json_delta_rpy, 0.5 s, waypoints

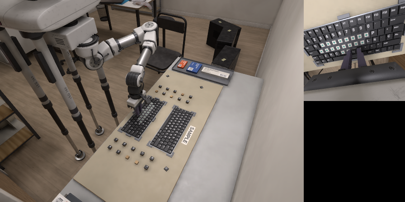R 531 -62 37, 0 0 -100, -10 -99 0, 17. Base. Camera 921 -640 807, -33 62 -71, 91 42 -5

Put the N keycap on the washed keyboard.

{"arm": {"position": {"x": 0.0, "y": 0.0, "z": -6.0}, "rotation": {"roll": 0.0, "pitch": 0.1, "yaw": -0.2}, "grip": 0.14}, "base": {"forward": -0.7, "left": -0.1, "turn_left": 0.0}}
